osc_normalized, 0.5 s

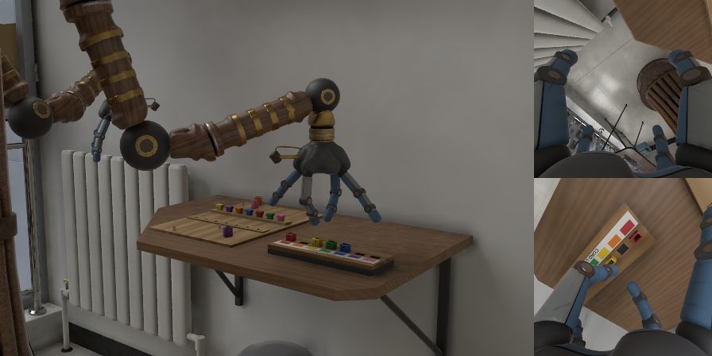R 420 -671 89, 0 -1 -100, 98 -17 0, 30, tips 0 -25 179, 146 0 158, 0 24 179, -145 0 158. L 591 85 175, 0 0 -100, 0 -100 0, 195, tips 0 110 179, 110 0 179, 0 -110 179, -110 0 179. Camera -939 -1260 432, 87 47 -17, 48 -88 0

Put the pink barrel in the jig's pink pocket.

[0.502, 0.568, 0.010, 0.005, -0.002, 0.081, 0.70, 0.000, 0.000, 0.000, 0.000, 0.000, 0.000, 0.000, 0.000, 0.000, 0.000, 0.000, 0.000, 0.000, -0.001, 0.000, 0.000, 0.000, 0.000, -1.00, 0.000, 0.000, 0.000, 0.000, 0.000, 0.000, 0.000, 0.000, 0.000, 0.000, 0.000, 0.000]
